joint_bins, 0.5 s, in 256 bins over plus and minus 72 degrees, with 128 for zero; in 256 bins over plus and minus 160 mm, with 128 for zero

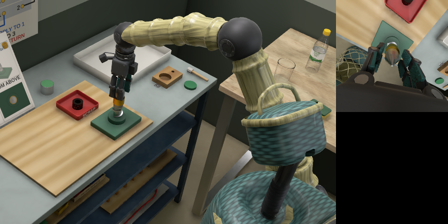R joints 148 -11 3 89 9 -58 154, 800 -88 171, 0 0 -100, 50 -87 0, 46. Torso joints 511. Camera -334 827 1276, 54 -56 -63, -62 -77 16

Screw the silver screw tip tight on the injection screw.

125 146 148 128 96 128 53 105 128
